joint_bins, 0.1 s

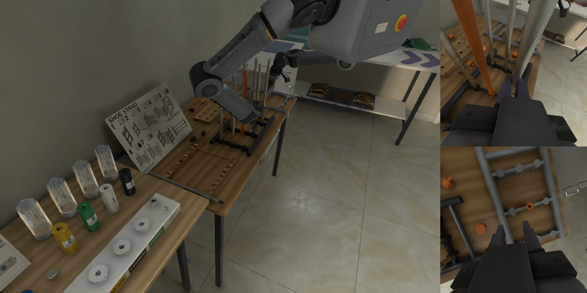R joints 23 14 -25 64 -21 -59 18, 597 -217 138, 36 -5 -93, 38 -90 19, 40. L joints 35 42 -110 98 33 -15 48, 377 62 170, 61 -61 -50, -70 -71 0, 15. Torso joints 624. Base. Camera -514 846 862, 66 -42 -62, -54 -84 0

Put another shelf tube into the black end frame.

128 128 128 128 128 128 128 108 127 126 128 124 128 130 129 0 128 128 128 128
